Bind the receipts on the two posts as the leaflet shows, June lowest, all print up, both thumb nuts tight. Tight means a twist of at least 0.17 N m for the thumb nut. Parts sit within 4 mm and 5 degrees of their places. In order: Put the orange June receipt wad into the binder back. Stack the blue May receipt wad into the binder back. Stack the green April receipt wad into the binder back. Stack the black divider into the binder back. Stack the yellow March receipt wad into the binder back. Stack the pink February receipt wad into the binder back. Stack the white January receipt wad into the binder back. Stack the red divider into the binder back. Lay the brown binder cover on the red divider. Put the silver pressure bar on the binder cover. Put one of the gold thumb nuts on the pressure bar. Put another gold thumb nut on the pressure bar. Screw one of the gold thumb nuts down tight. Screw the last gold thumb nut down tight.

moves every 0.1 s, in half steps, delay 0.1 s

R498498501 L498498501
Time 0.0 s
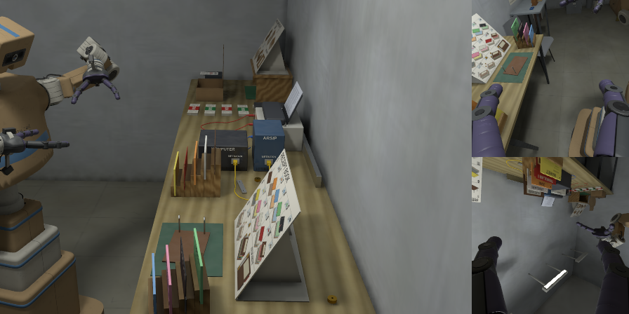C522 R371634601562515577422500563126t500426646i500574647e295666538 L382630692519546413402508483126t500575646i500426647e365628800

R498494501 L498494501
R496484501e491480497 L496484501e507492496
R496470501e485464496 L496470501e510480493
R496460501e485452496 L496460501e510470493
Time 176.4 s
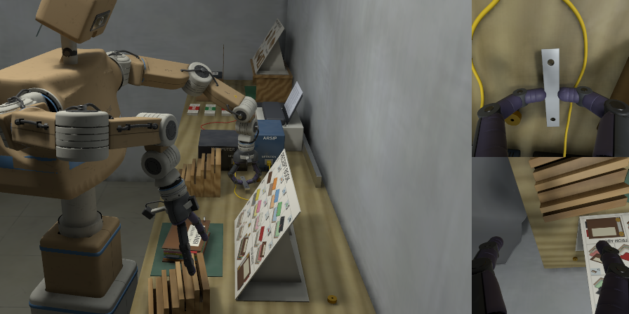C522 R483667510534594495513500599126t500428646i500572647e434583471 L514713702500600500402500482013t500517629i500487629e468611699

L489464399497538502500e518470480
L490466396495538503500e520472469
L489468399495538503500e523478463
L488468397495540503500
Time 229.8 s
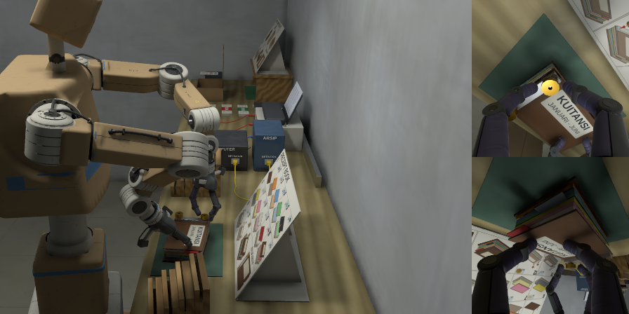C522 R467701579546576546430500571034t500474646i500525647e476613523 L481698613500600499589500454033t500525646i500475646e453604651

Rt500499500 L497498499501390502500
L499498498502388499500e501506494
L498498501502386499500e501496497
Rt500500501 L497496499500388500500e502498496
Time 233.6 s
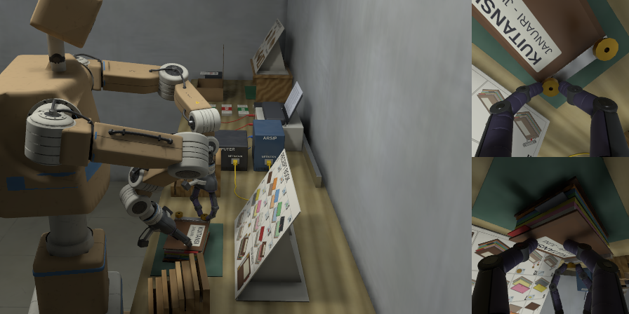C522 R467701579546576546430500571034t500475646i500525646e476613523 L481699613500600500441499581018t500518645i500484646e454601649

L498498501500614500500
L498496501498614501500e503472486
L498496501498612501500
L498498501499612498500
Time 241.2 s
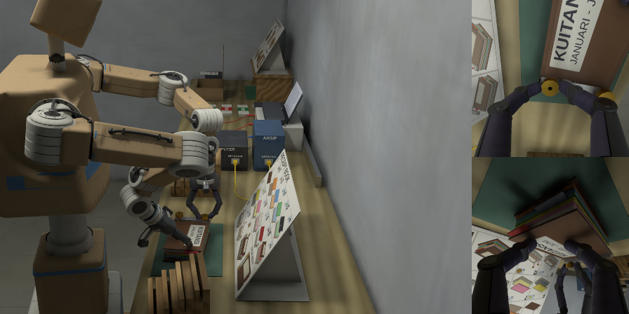C522 R467701579546576546430500571036t500474646i500526647e476613523 L481698613500600500401500485020t500518646i500482646e452609651

Rt500503500 L498496501500506500500
Ri500500501 L499496498500530500500t500483493i500526488
Rt500503499 L499496498500572500500e504482492
Ri500499500 L498496501500602500500
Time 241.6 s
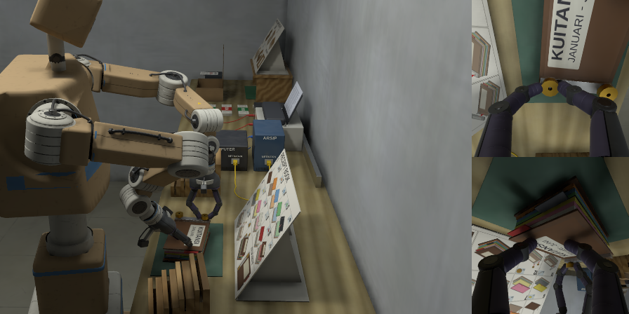C522 R467701579546576546430500571036t500474647i500526647e476613523 L481699613500600500400500501018t500517645i500483646e452608651

L497496499500614500500
L497496499500614500500e503470493
L497496499500614500500
Ri500499501 L497496499500612500500
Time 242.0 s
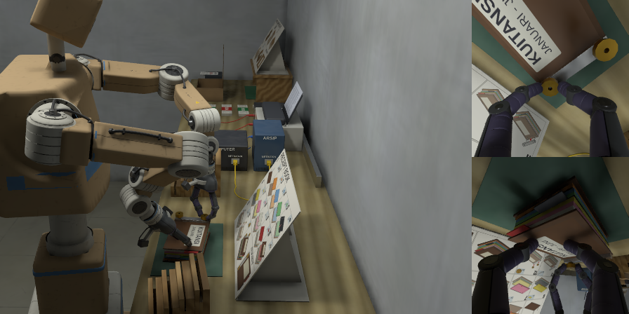C522 R467701579546576546430499571033t500476646i500525646e476613523 L481699613500600500440500580018t500517645i500483646e453601649

L497496499500612500500
L497496499498616501500
L499496498500614500500e502474484
Rt500500501 L499496498500614500500
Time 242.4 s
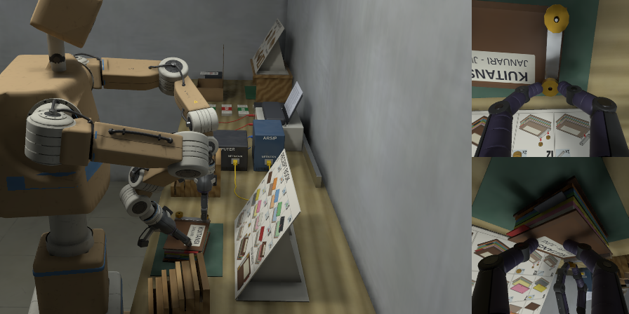C522 R467701580546576546430499571033t500476646i500525647e476613523 L481699613500600500508500600018t500517645i500483646e454598648

L497496499500614500500
L497496499500614500500
Ri500499500 L497496499500612500500e501496494
Rt500499500 L497496499500612500500e503502501
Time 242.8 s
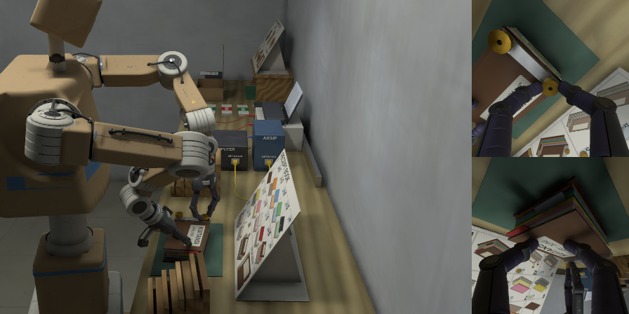C522 R467701579546576546430499571033t500476646i500525647e476613523 L481699613500600500584500554018t500517645i500483646e454593645

L498496501500616500500e503502501
L497496499500616500500e500504500
L497496499500614500500e497504499
Rt500499500i500498500 L498496501500614500500e503502501
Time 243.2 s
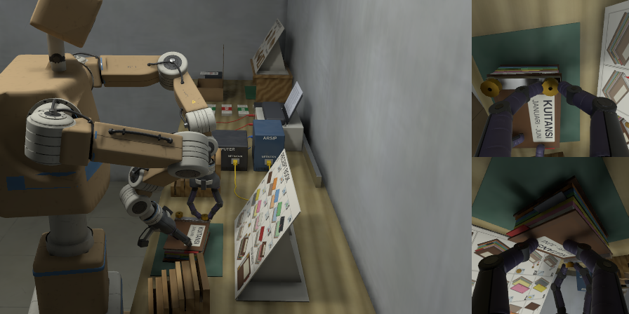C522 R467701580546576546430500571033t500476646i500525646e476613523 L481699613500600500596500473018t500517645i500483646e454594645

L498496501500612500500e502500499
L497496499500612500500e502502499
L497496499500612500500e502502499
Rt500499501i500499501 L498496501500616500500e499500498
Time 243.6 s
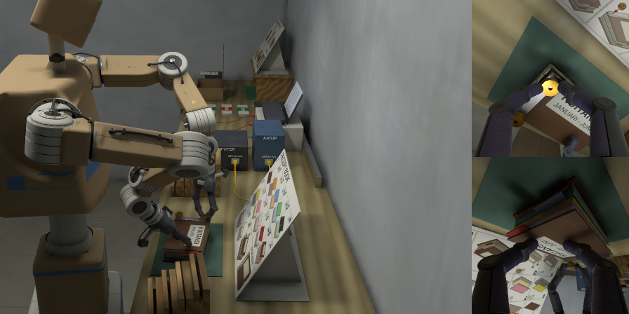C522 R467701580546576546430500571033t500475646i500525646e476613523 L481699613500600500555500417018t500517645i500483646e454594645

L497496499500614500500e502502499
L497496499500614500500e502500499
L498496501498614501500e500500500
L497496499498612501500
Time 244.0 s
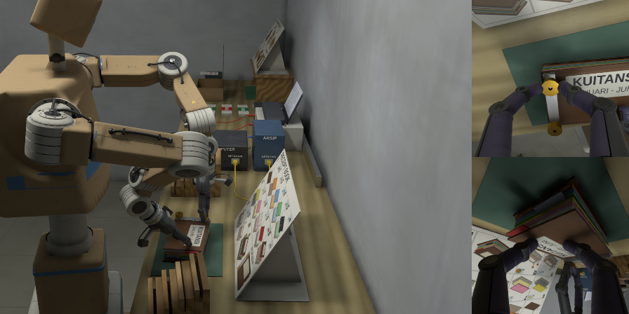C522 R467701580546576546430499571033t500475646i500524647e476613523 L481699613500600500475500403018t500517645i500483646e454594645

L499496498500614500500e502490489
Rt500498500 L497496499500592500500
L497496499500544500500
L498496501500512500500
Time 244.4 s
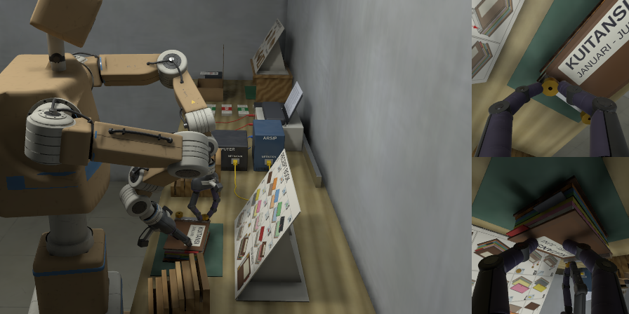C522 R467701580546576546430499571033t500475646i500524647e476613523 L481699613499600500419500442018t500517645i500483646e454592644

hold
hold
hold
Rt500499501 L497496499499496498500t500491497i500513496
L497496499499492498500t500499500i500501500
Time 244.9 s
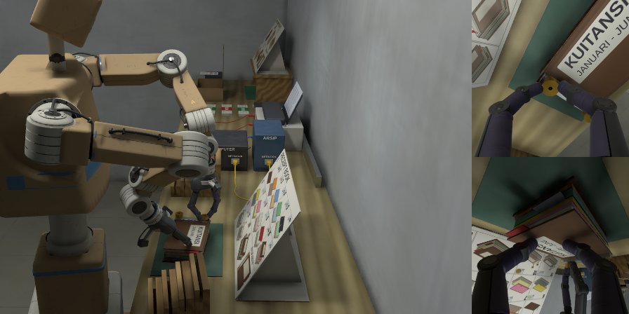C522 R467701580546576546430499571033t500475646i500524647e476613523 L481699613500600500418500443018t500518645i500483646e454591644

L497496499500482500500t500502500i500498500
L497494499500466500500t500504500i500496500
L499496498500434500500t500506500i500495500
L499496498500406500500i500495500
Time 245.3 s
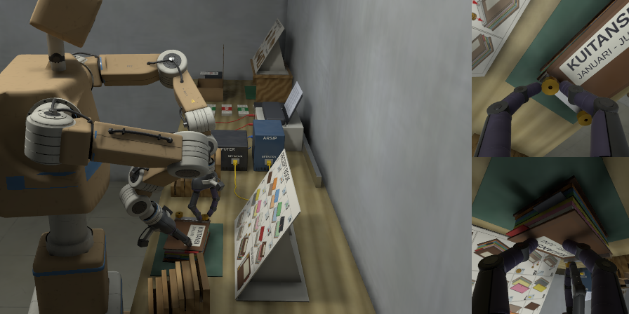C522 R467701580546576546430499571033t500475646i500524647e476613523 L481698613500600500430500428024t500521646i500480646e454592645

Ri500501500 L498498501501392502500
L497498499501390502500
L499498498502388499500
L500498500502386499500
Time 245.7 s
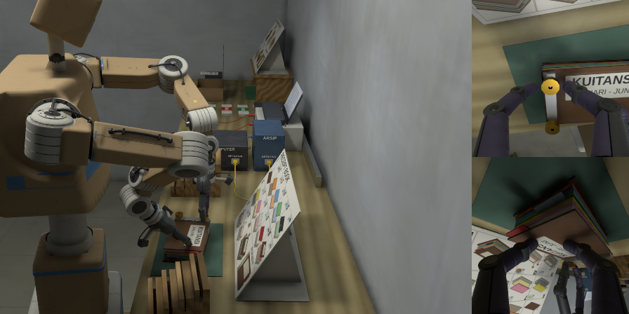C522 R467701580546576546430500571033t500475646i500525646e476613523 L481698613500600500510500401032t500525646i500476646e454598648

L497498499500386500500
L497498499500390500500
Ri500499500 L497498499502388499500
L499498498501386502500
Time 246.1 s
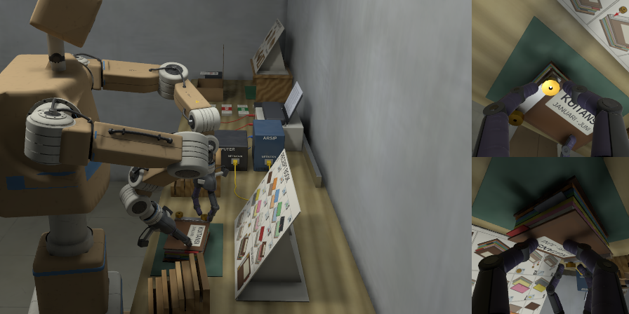C522 R467701579546576546430500571033t500476646i500525646e476613523 L481698613500600500580500440032t500525646i500476646e453604651

L499498498500386500500
Rt500497500 L497498499502388499500e501506497
L497498499500388500500e504498495
L499496498500386500500e502496496
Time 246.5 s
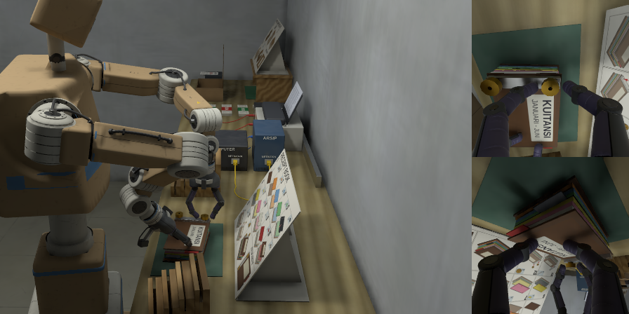C522 R467701580546576546430500571033t500475646i500525646e476613523 L481698613500600500600500507032t500525646i500476646e453606651

Rt500498501i500500501 L499496498500388500500e501500497
L496496498500388500500e501504497
L497498499500388500500e501500497
L498498501501388502500e501502494
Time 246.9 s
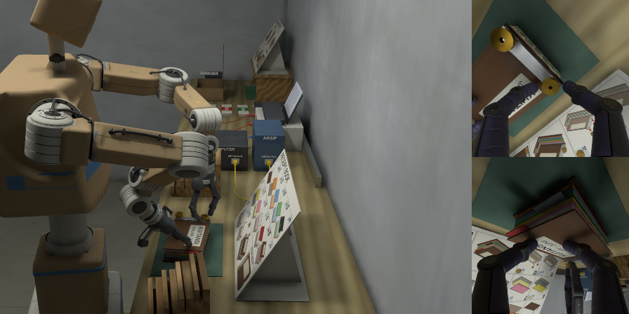C522 R467701580546576546430500571033t500475646i500524646e476613523 L481698613500600500563500578032t500525646i500476646e453606651

Rt500498501 L499498498500386500500e501500497
L497498499500390500500e500498500
L497496499500390500500e500500500
L499496498500388500500e501500497
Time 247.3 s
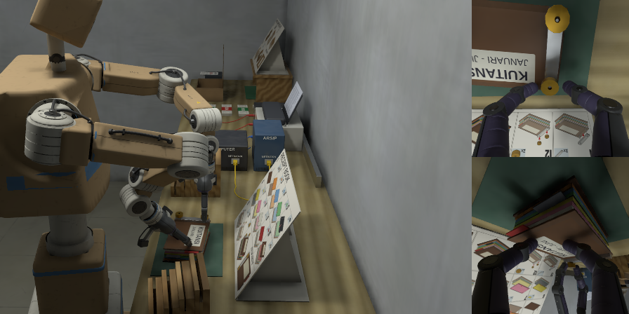C522 R467701580546576546430500571033t500475646i500524646e476613523 L481698613500600500477500597032t500525646i500476646e453606651

L499498498500386500500e501502497
L499498498500388500500e501500497
L497498499500390500500e502500496
L497498499500388500500e502502496
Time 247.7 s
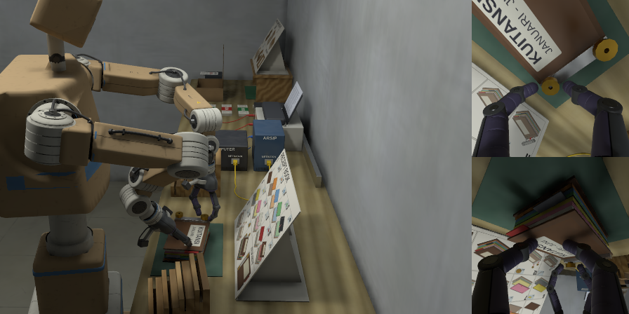C522 R467701580546576546430500571033t500475646i500524646e476613523 L481698613500600500413500548032t500525646i500476646e453606651

Rt500498501 L497498499500388500500
L497496499500396500500
L497498499500434500500
Ri500501501 L497498499500474500500
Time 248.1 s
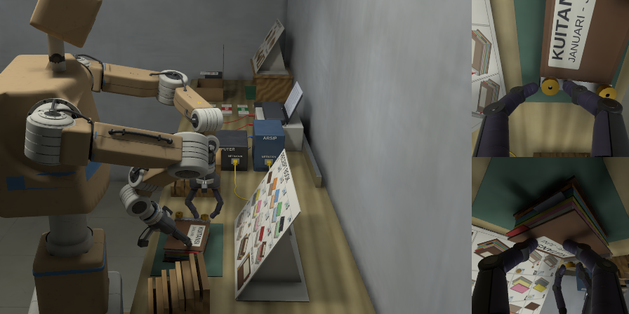C522 R467701580546576546430500571033t500475646i500524647e476613523 L481698613500600500402500482032t500525646i500476646e452609652

hold
hold
Lt500495500i500505500
L500500500500502500500i500510500
L500500500500504500500t500495500i500504500
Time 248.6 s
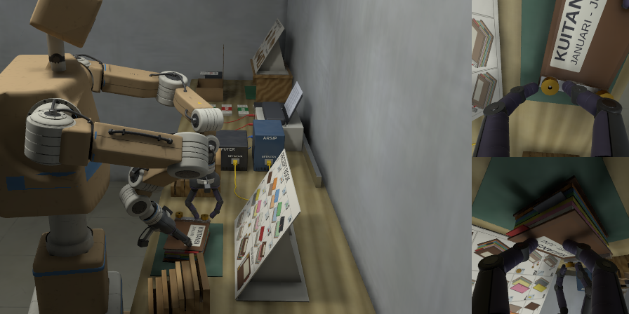C522 R467701580546576546430500571033t500475646i500524647e476613523 L481698613500600500402500481028t500523646i500478646e452609652

Lt500495500i500505500
L496496498502504499500t500499500i500501500
Lt500493497i500512496
L499498498500504500500t500487494i500522490
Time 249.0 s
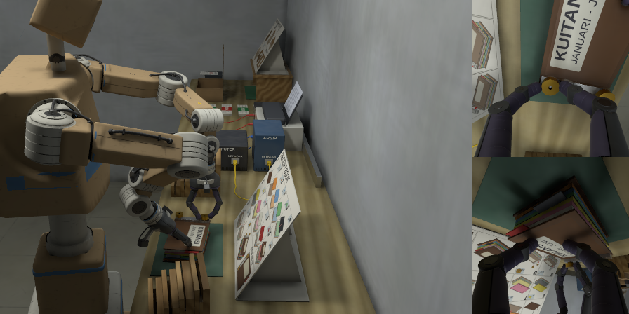C522 R467701580546576546430500571033t500475646i500524647e476613523 L481698613500600500401500483022t500519646i500481647e452609651

L499498498500514500500t500483492i500528486
L497496499500552500500i500526488
L497496499500590500500t500483493i500526488e506478494
L497496499500610500500
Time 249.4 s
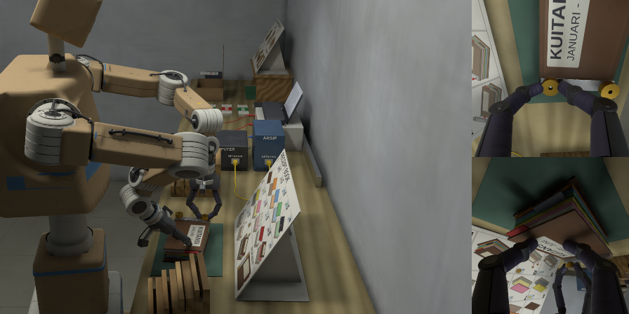C522 R467701580546576546430500571033t500475646i500524647e476613523 L481699613500600500400500508017t500517645i500484646e452608651

L497496499500614500500
L497496499498614501500
Rt500497501 L497496499500612500500e503472491
L497496499500616500500
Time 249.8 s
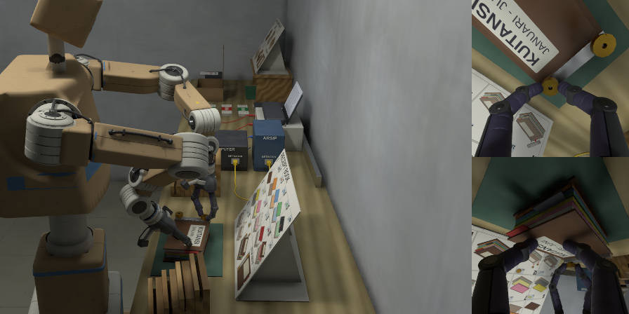C522 R467701580546576546430500571033t500475646i500524647e476613523 L481699613500600500447500585017t500517645i500483646e453602650

L497496499500616500500
L497496499500614500500
L497496499500614500500e503472483
Ri500502501 L498496501500614500500
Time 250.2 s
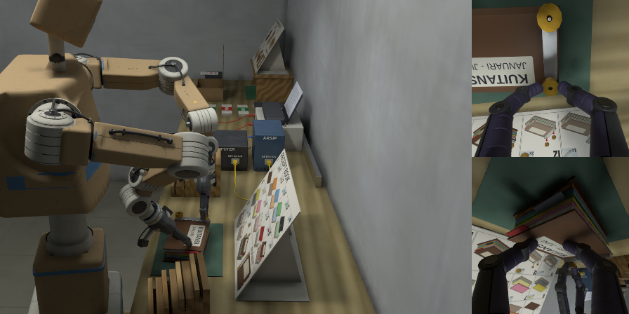C522 R467701580546576546430500571033t500475646i500524647e476613523 L481699613500600500517500599017t500517645i500484646e454598648

L498496501500614500500
L498496501500612500500e499492491
L498496501500614500500e501500497
Rt500497500 L498496501500614500500e503504501
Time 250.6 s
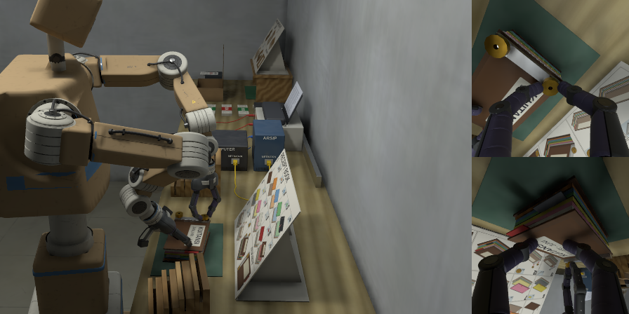C522 R467701580546576546430500571033t500475646i500524647e476613523 L481699613499600500584501554017t500517645i500483646e454593645

L498496501500616500500e502504499
L498496501499612498500
L498496501499616498500e497498499
Rt500498501 L498496501500614500500e502502499
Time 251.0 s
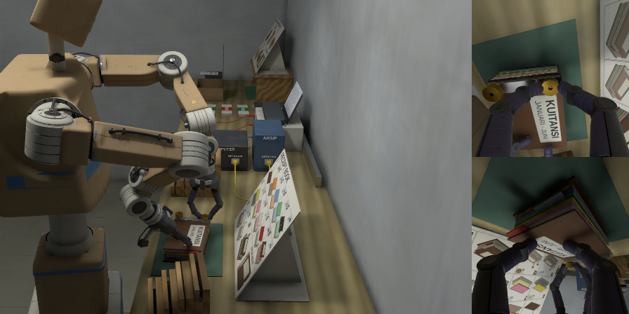C522 R467701580546576546430499571034t500474646i500524647e476613523 L481699613500600500597500475017t500517645i500484646e454593645

L500496500500616500500e499506498
L500496500499612498500e499498498
L500496500499614498500e497502499
Rt500499501 L499496498500616500500e502506499
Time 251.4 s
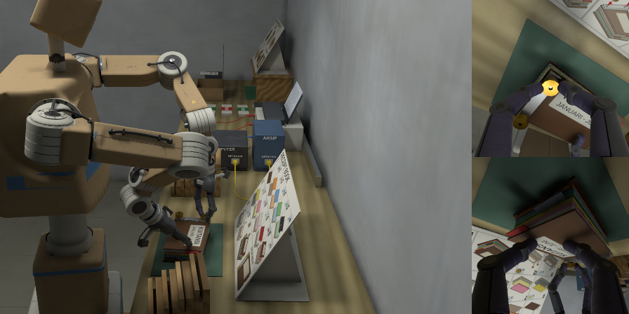C522 R467701580546576546430499571034t500474646i500524647e476613523 L481699613500600500546500411017t500518645i500484646e454593645

L499496498500616500500
L497496499499616498500e499496498
Ri500502500 L499496498499616498500e501500502
L499496498500614500500
